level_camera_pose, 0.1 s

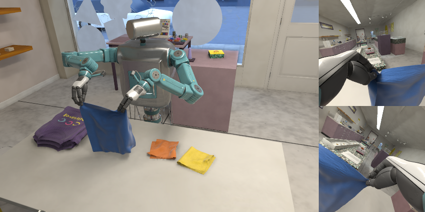R -408 516 1002, 0 92 -40, -35 -37 -86, 0, tips 14 42 125, 22 49 125, 3 47 124. L -199 517 932, -64 75 -14, 11 27 95, 0, tips 16 -46 121, 20 -58 125, 3 -53 123. Base. Camera 1618, -2 48 88, 100 4 0
R398629501500592460465463414000t500500500i500500500m500500500 L450629483436575486511527595000t500500500i500500500m500500500 B500500500

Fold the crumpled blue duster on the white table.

R397630499500592460465463414000t505535481i497476487m502490494 L450630481429569491510524597000t504476487i500523490m501505497
